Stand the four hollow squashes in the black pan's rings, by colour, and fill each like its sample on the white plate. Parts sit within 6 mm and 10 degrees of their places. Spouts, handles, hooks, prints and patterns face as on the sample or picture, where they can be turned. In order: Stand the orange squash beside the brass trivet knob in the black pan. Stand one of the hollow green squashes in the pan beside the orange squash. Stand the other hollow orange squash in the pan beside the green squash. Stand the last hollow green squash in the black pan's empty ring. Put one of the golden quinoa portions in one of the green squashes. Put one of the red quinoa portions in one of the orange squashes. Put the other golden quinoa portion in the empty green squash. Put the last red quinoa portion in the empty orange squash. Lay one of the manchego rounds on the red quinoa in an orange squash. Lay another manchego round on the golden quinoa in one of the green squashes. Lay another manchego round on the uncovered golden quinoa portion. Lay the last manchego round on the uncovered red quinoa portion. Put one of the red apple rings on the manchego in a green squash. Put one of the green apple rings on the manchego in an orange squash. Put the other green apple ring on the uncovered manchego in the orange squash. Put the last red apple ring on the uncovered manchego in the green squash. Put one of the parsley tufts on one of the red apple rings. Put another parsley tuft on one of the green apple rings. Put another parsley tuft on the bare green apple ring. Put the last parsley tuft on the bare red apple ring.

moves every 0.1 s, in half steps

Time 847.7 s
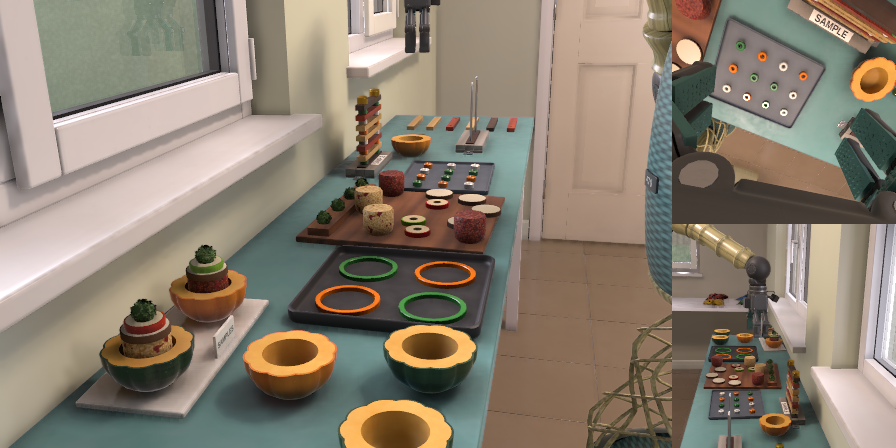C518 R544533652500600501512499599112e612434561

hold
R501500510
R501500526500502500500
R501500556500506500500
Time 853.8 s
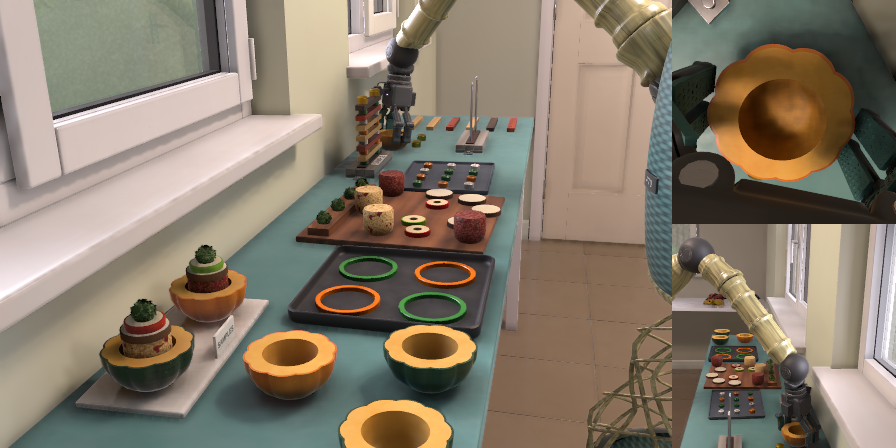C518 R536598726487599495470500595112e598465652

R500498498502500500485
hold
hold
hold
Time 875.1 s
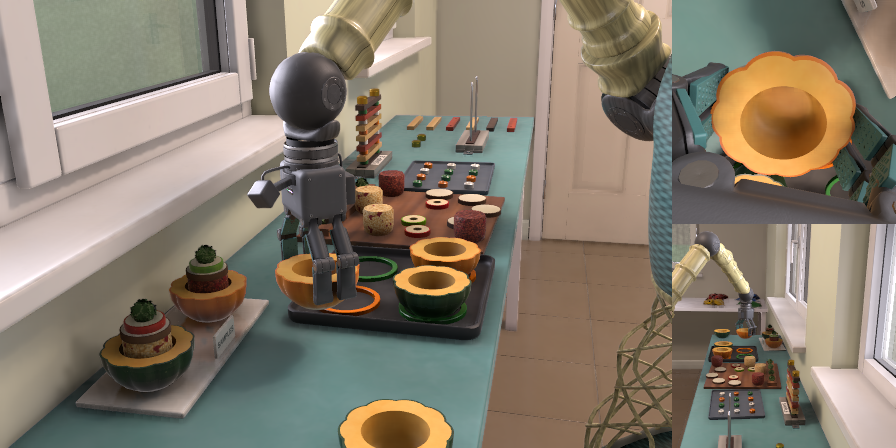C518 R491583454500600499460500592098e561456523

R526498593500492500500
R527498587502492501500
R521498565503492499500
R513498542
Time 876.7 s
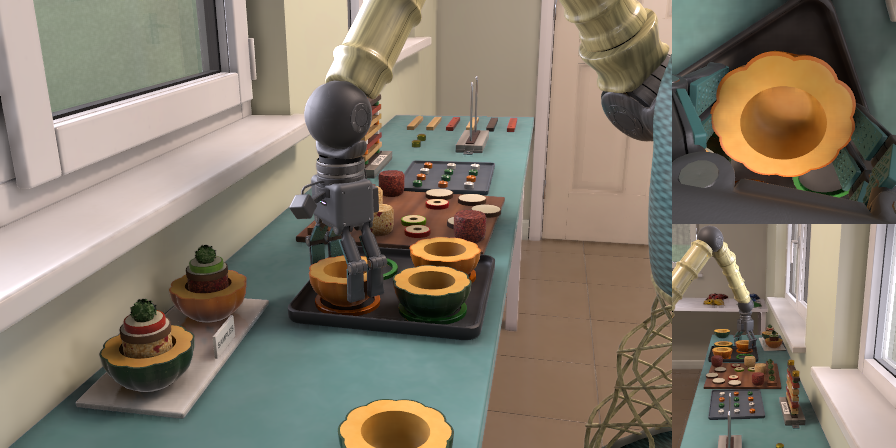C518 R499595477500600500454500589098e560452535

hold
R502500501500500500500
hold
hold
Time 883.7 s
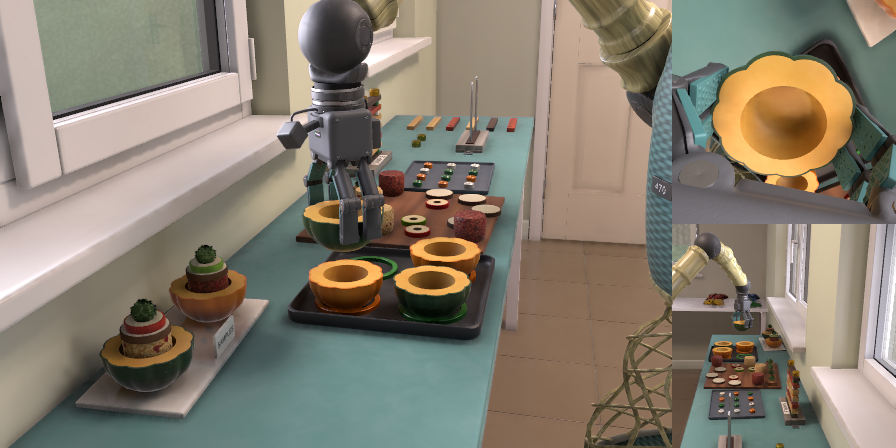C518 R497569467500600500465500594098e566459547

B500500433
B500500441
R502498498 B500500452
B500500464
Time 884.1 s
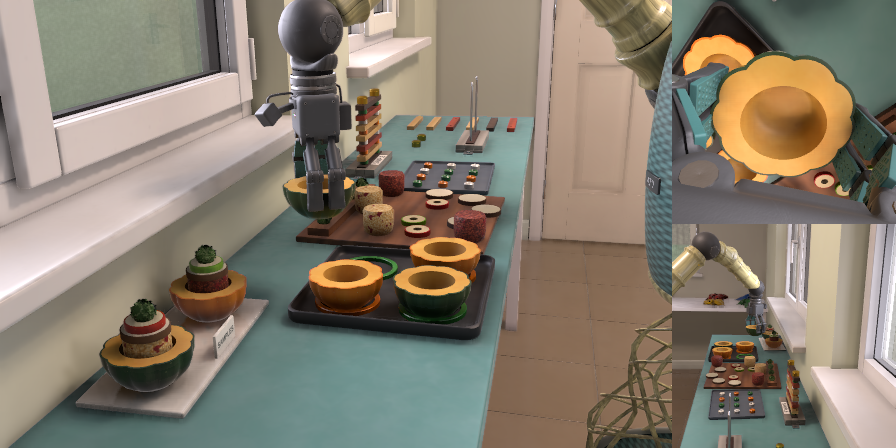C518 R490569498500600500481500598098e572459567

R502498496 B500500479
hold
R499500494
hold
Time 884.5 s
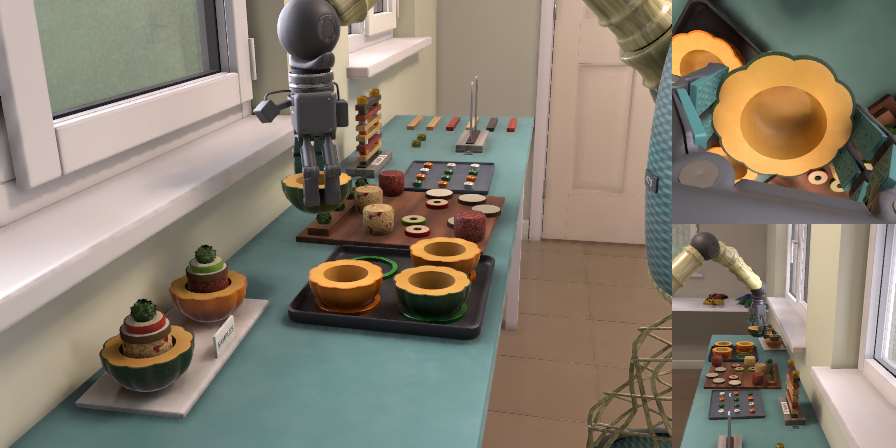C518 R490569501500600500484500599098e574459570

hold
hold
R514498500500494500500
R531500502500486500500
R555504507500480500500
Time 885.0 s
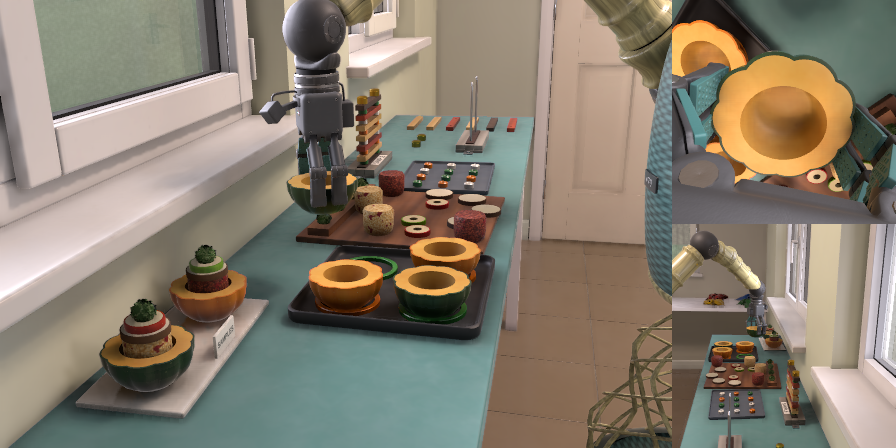C518 R493570501500600500479500598098e575458571

R572514509500476500500
R561540506500474500500
R539562503500474500500e484514514
R518562500500478498500
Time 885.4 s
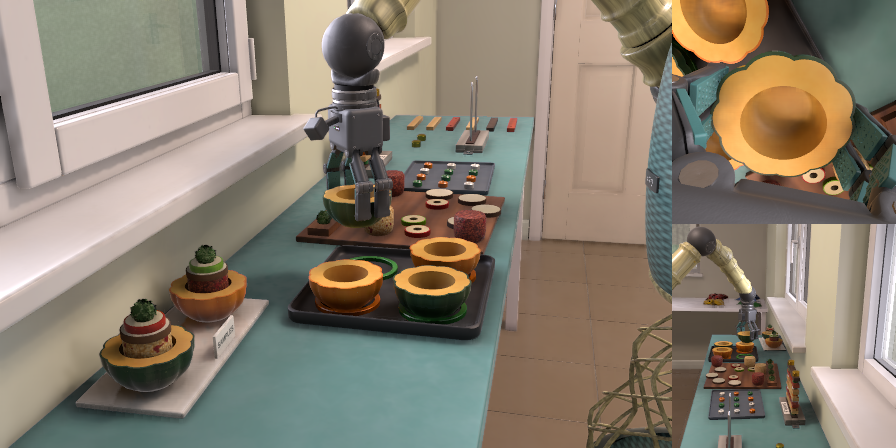C518 R505578503499600500461499592098e577456575

R506540501500484498500
R502516502500490500500
hold
hold
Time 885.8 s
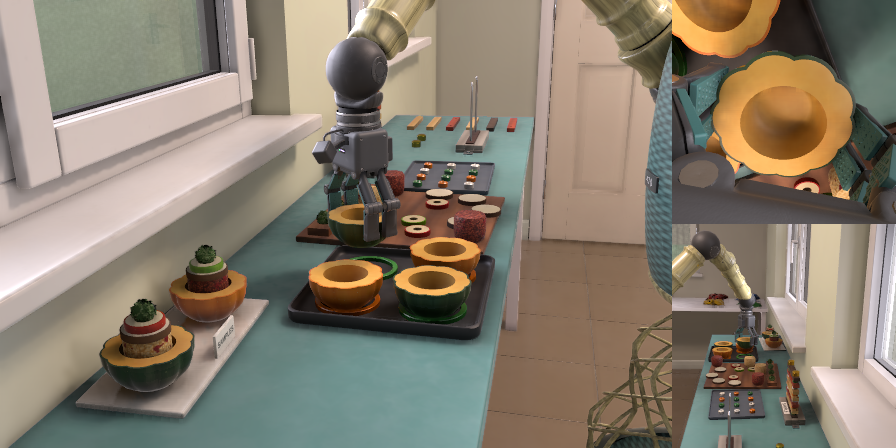C518 R506584503500600500453500588098e574458576

hold
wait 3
R500496502
hold
R500498500
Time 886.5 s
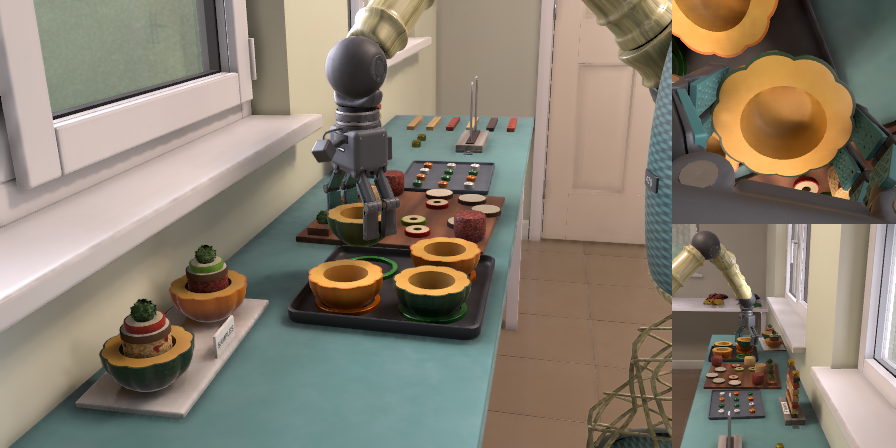C518 R506583503500600500453500588098e574458576

hold
hold
R507506507
R512516515
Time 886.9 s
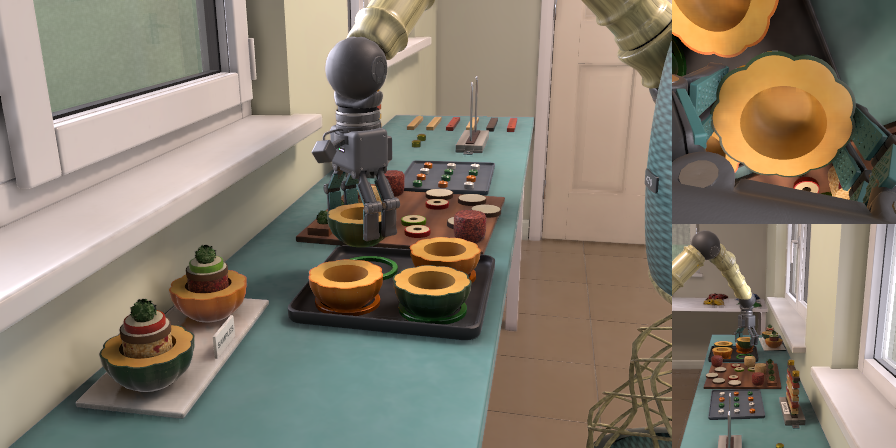C518 R506584503500600500453500588098e574458576

R510526515
R507532509
R504540503
R502544502
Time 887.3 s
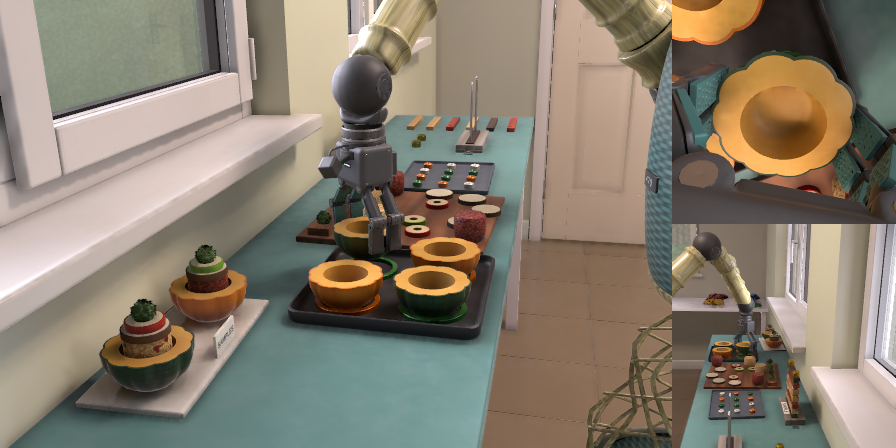C518 R508591506500600500453500588098e572460576

R500534500
R500520500500500500514
R502506498
hold
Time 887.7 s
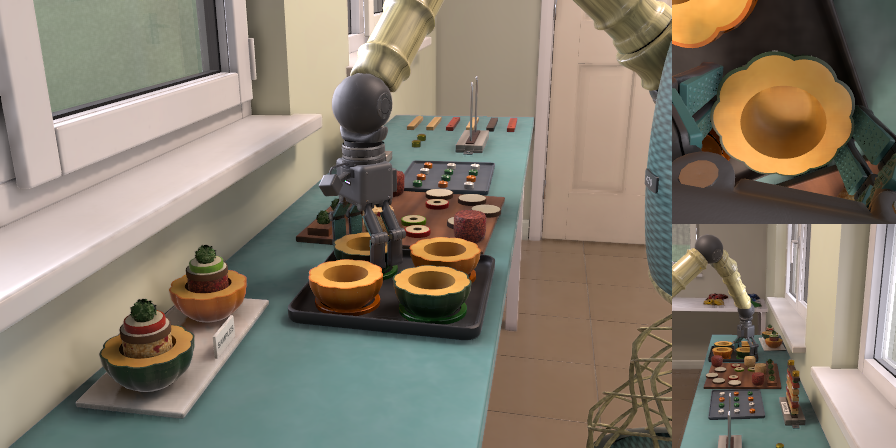C518 R508596506500600500453500588111e570462574

hold
R500500500
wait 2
R500484500
R501466504
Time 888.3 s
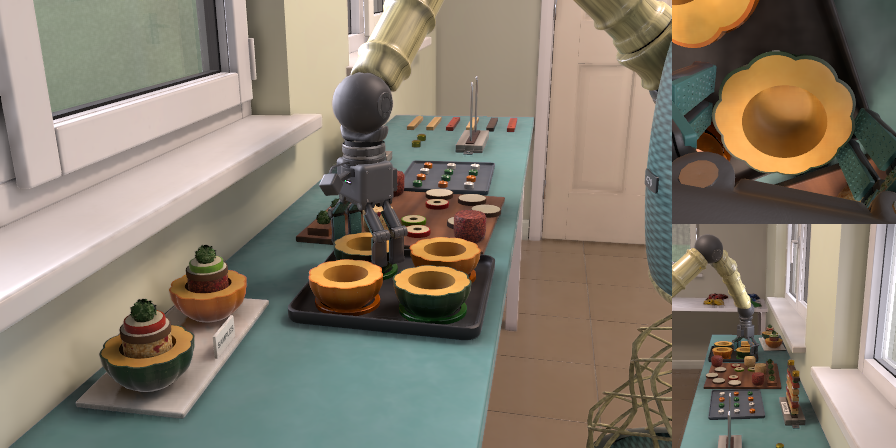C518 R508595506500600500453500588112e571461574

R504442516e522474531
R506430533500500500460e532468548
R510440563500500500460e536466562
R515462587500500500460e533472572
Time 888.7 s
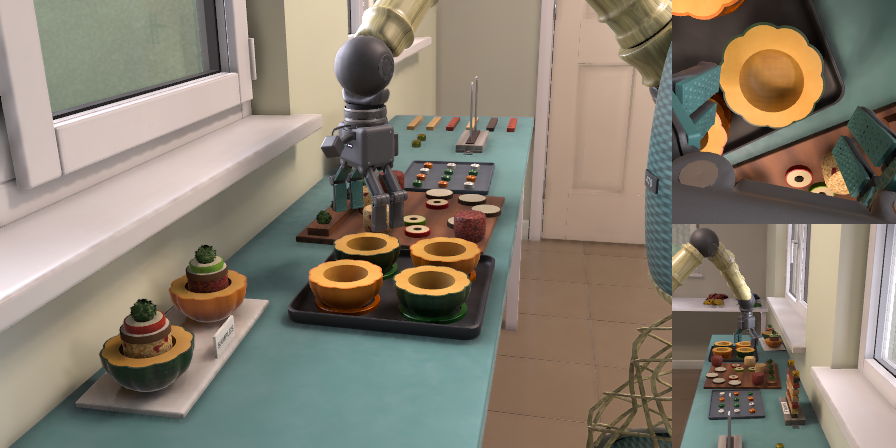C518 R509583513499600500453500588099e578455584

R517482599500500498469e530478577
R517494601e528484575
R515498599e527488571
R514500591e526492565
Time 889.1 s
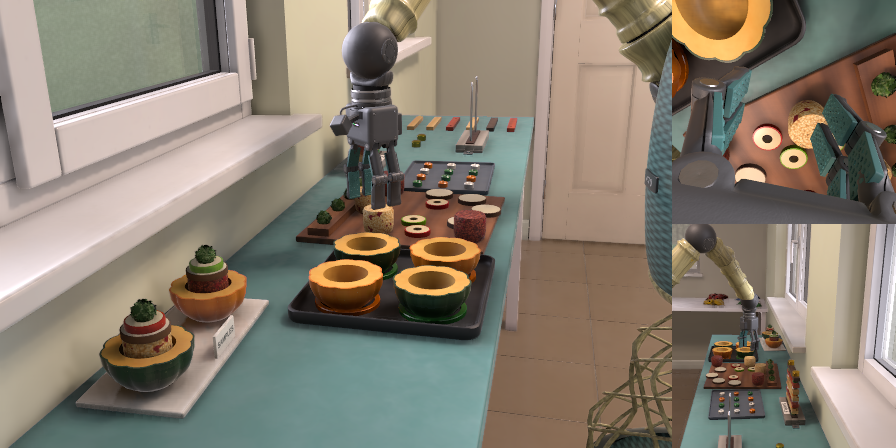C518 R512580535500600499453500588068e584451600

R511500571e522494550
R508500547e514496532
R505500522e506496513
Re502498502
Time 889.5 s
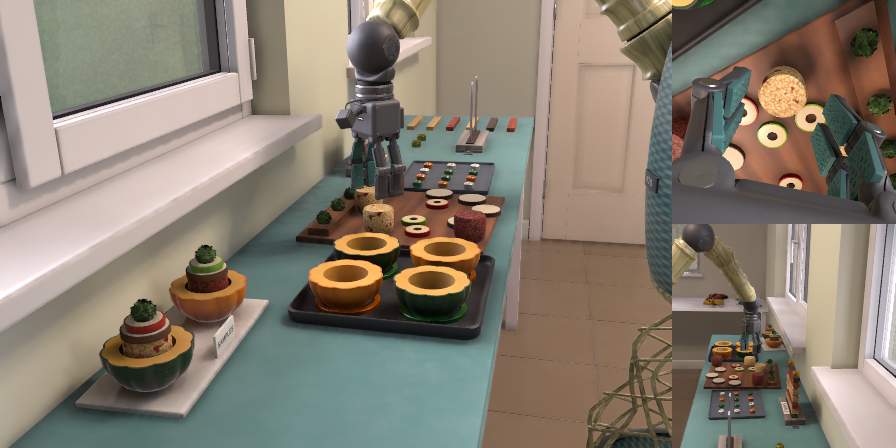C518 R514580546500600500453500588068e587450609

hold
hold
hold
R500500498
hold
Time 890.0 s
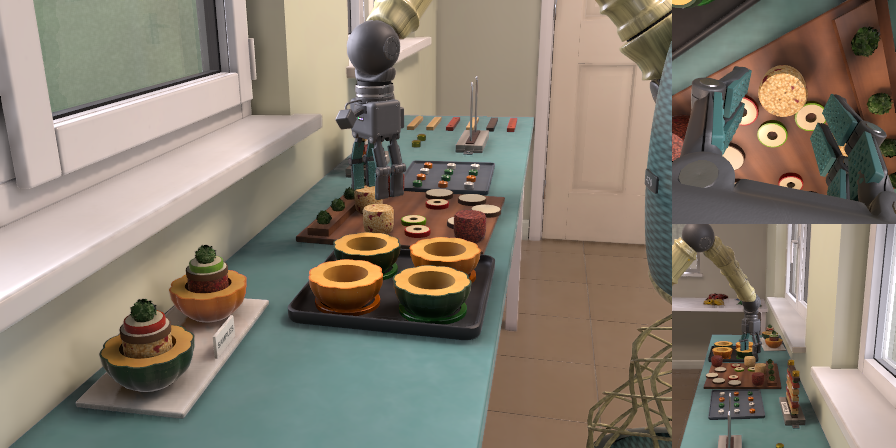C518 R514580546500600500453500588068e587450608

R499500496
hold
hold
hold
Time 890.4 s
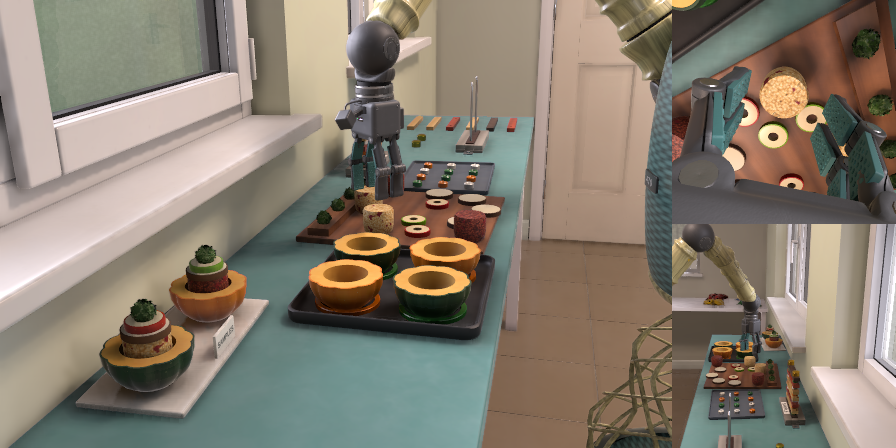C518 R514580546500600500453500588068e587450608

R502514502
R504530501
R502538502
R500536500500500502500
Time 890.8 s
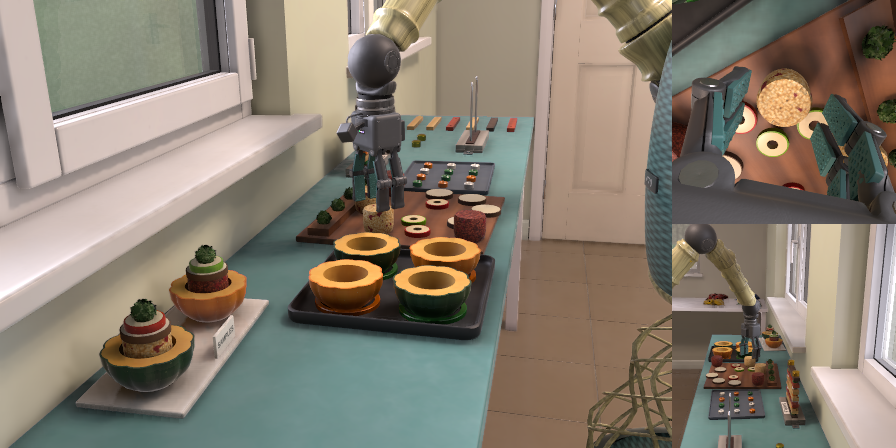C518 R515586546500600500453500588068e585451607

R500528500
R500518500e490508499
hold
hold
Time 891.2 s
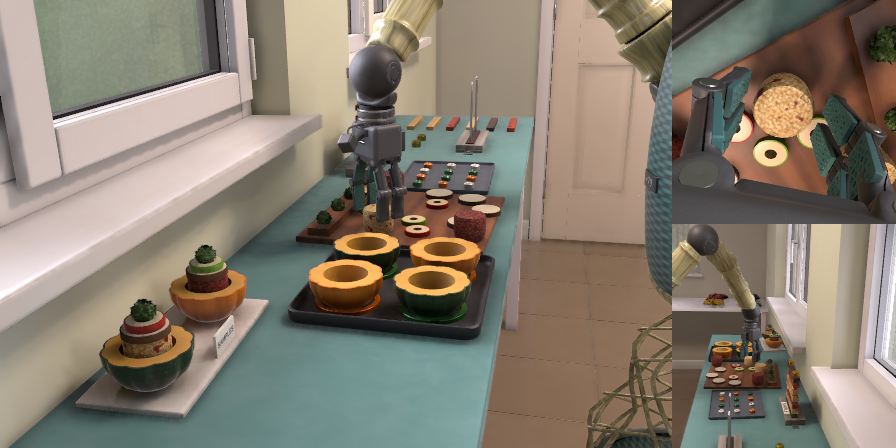C518 R515590546500600500453500588068e583453606

hold
R500500500500500500482
R500500500
hold
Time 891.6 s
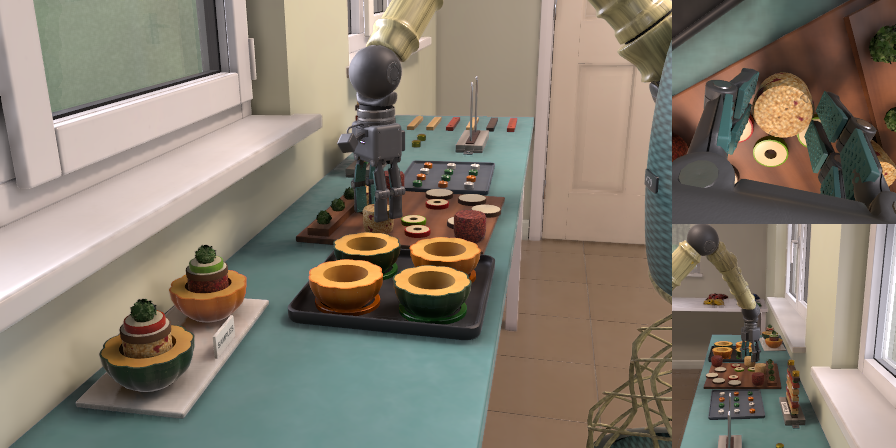C518 R515590546500600500453500588052e583453606

hold
hold
hold
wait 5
R500498502
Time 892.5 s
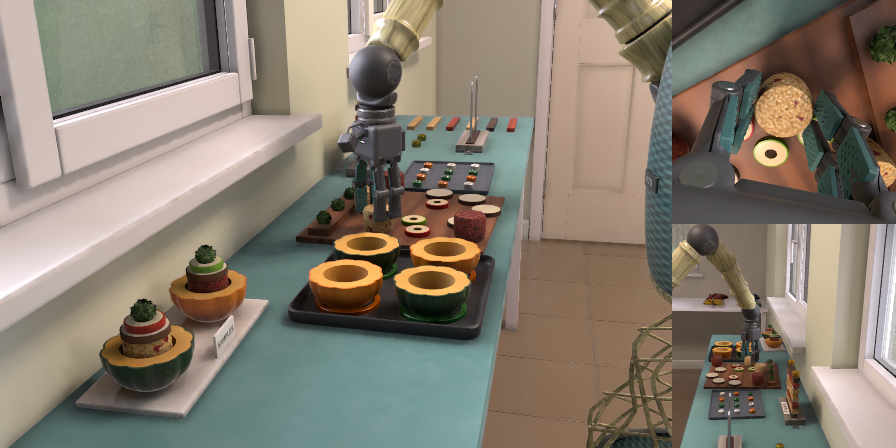C518 R515590546500600500453500588051e583453606

hold
hold
hold
R502484498
R501464494
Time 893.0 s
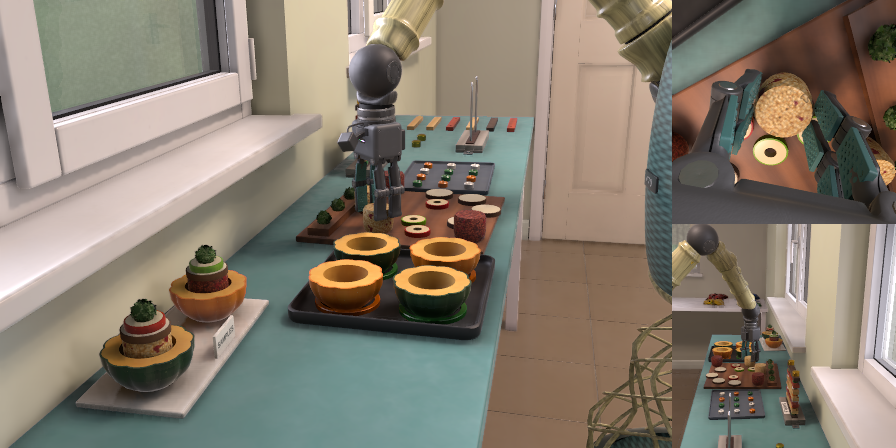C518 R515590546500600500453500588051e584452606

R506446471
R511440444
R514450418e511482456
R514466405e499490446
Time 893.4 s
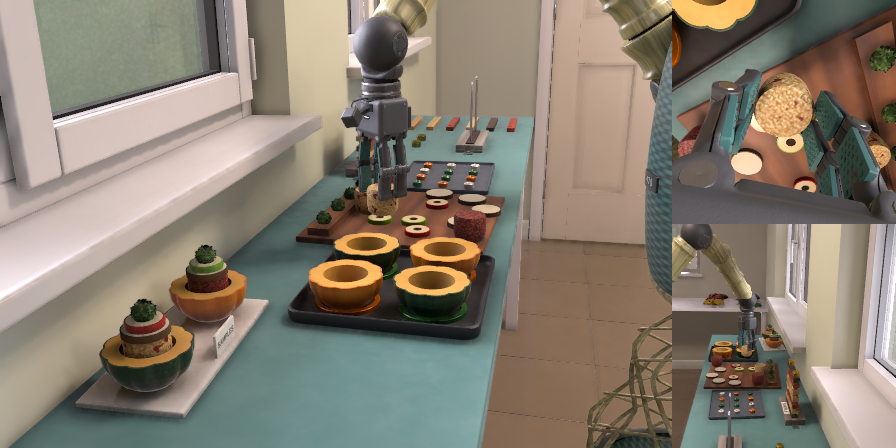C518 R517577535499600500453500588051e588448601

R516482401e494494434
R517488397e493498430
R519494395e493502428
R517496395e491504427
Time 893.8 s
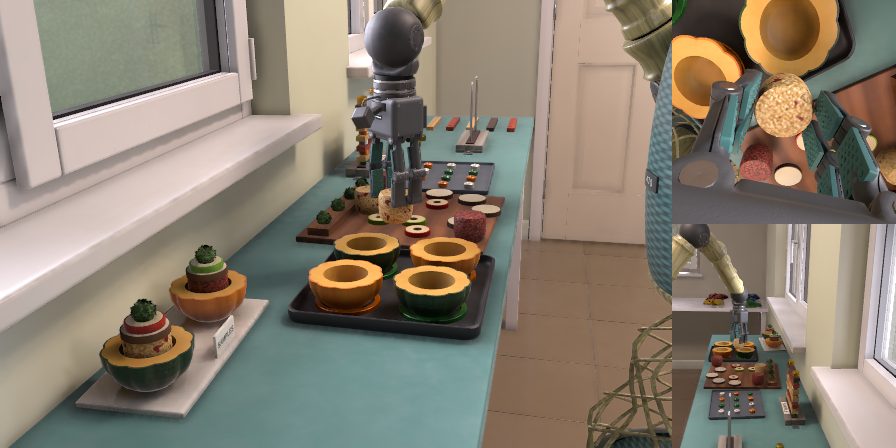C518 R520574513500600501453499588051e587447585

R517498397e491506427
R517500397e493510426
R519502397e493514426
R517502397e495514426
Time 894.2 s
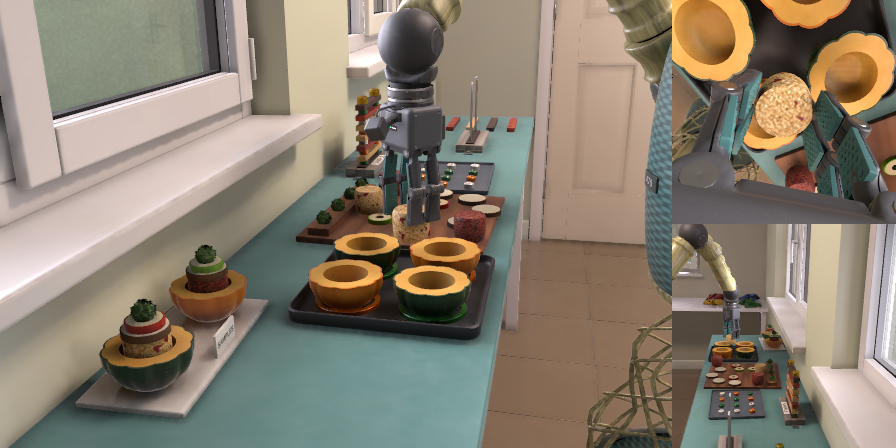C518 R524574490500600501453499588051e585449569

R517504399e495516426
R516508405e495518430
R511510430e494518450
R507510457e485520478
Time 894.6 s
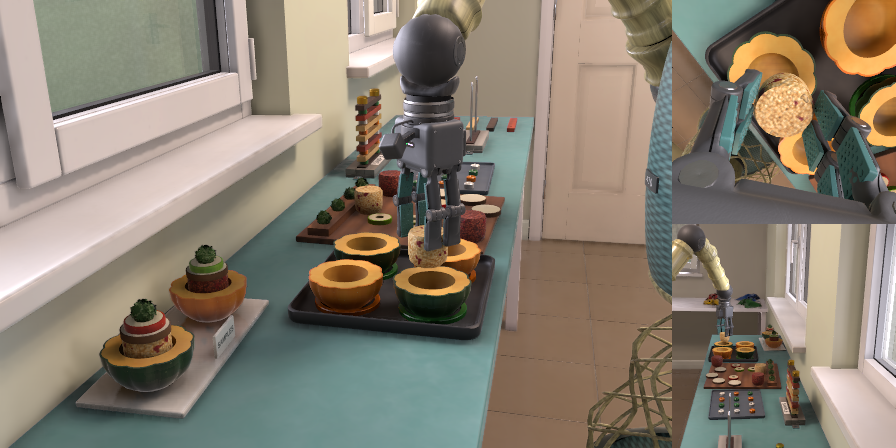C518 R527576471500600501453499588051e584452554

R503506479e486514498
hold
hold
hold
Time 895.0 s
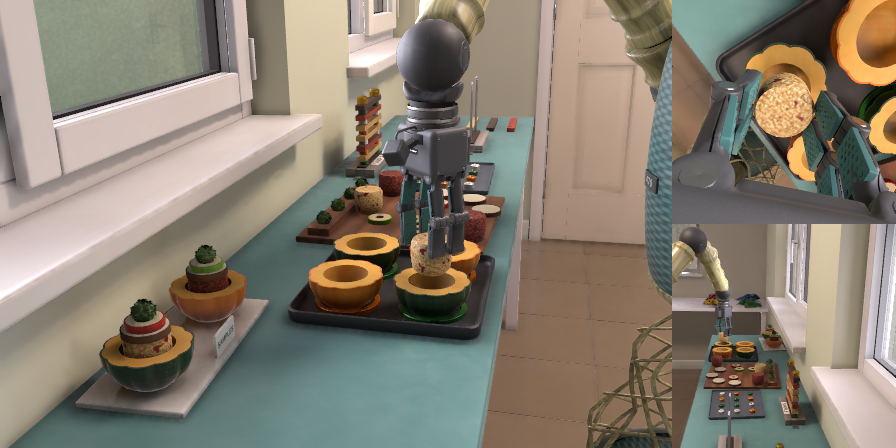C518 R528577468500600500453500588051e582454554

R502510502
R502522502
R502540500e479518495
R500550500e463532507
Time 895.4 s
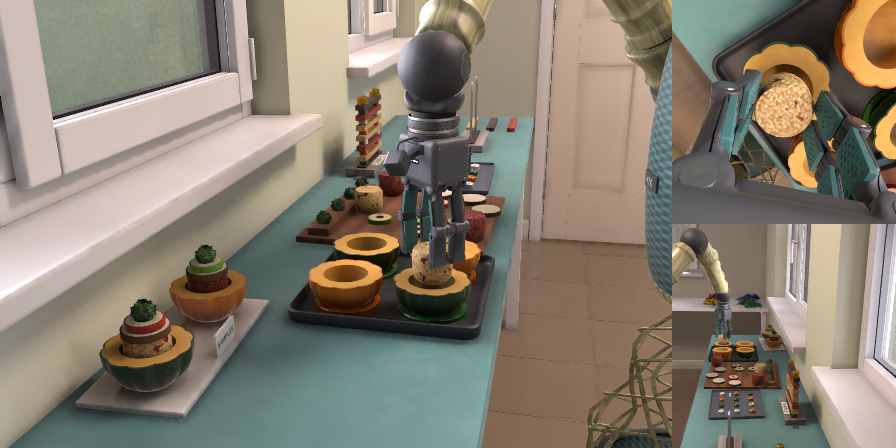C518 R528582468500600500453500588051e580456553

R498540500e467528508
R498522502500500500517e484516502
R502506500
hold
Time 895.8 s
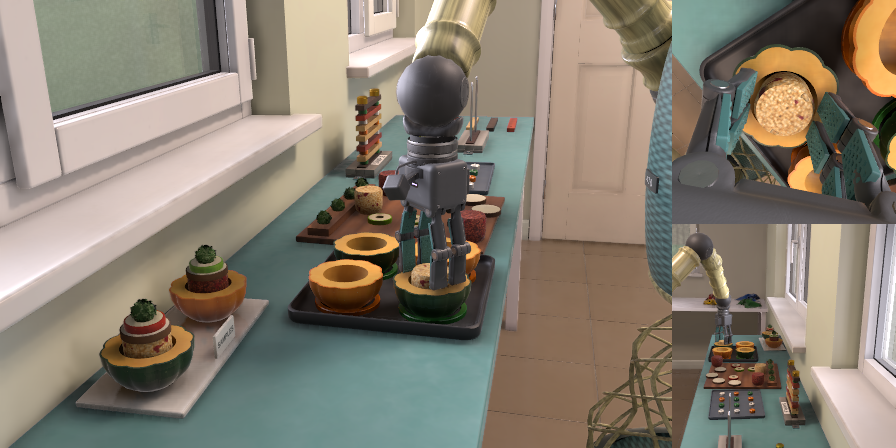C518 R528588468500600500453500588067e576460554

hold
R500500500
hold
hold
R500486500
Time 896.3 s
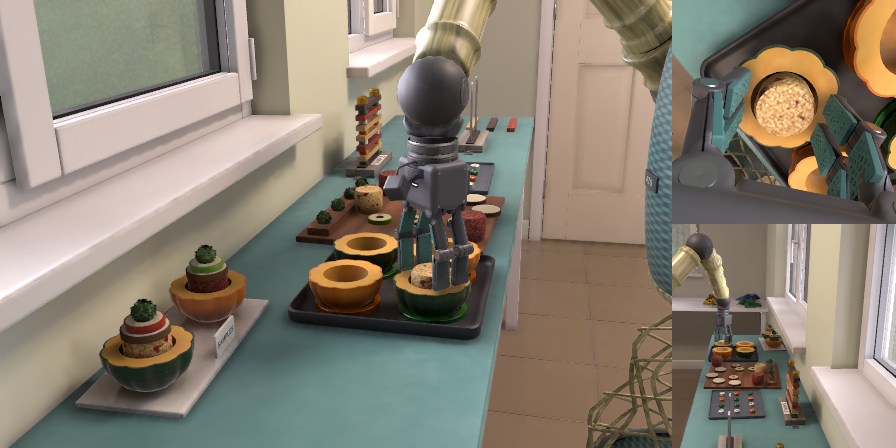C518 R528588468500600500453500588068e576460554

R503470506
R515466536
R527474569
R533484588e526462573
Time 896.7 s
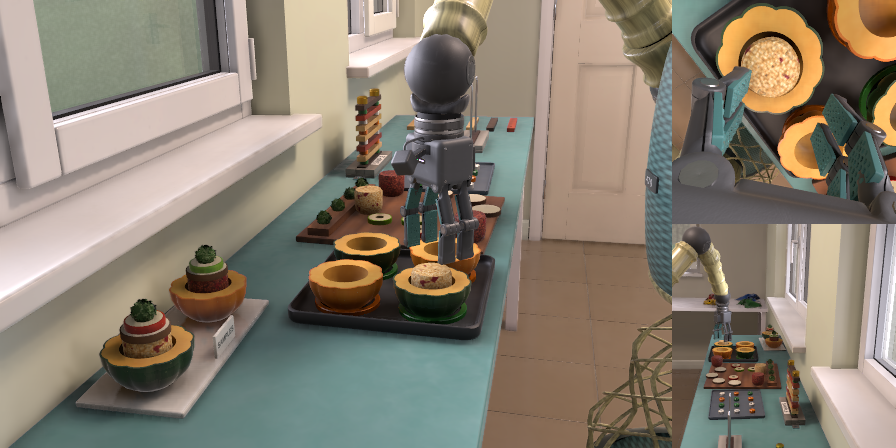C518 R532581478499600500453500588068e580454561

R536490594e526466577
R537496596e528468573
R536498594e529470571
R538500594e531474571
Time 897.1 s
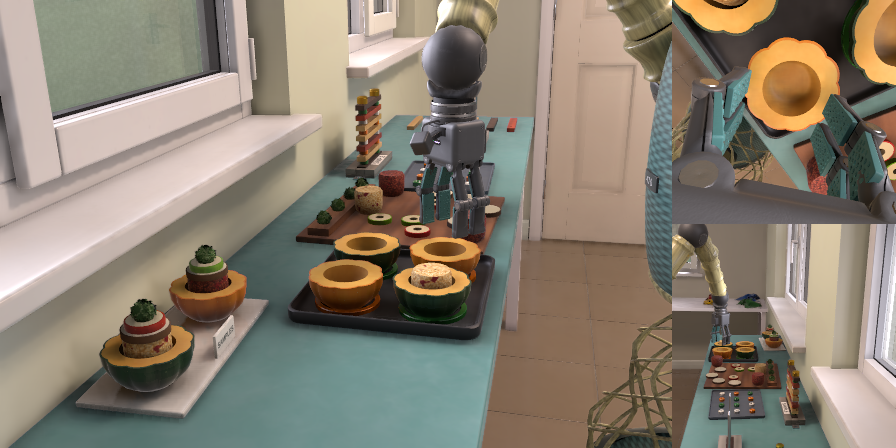C518 R540581499499600499453500588068e586447577

R536500594e533476570
R536500596e535478570
R536498594e537480570
R536500592e537484568
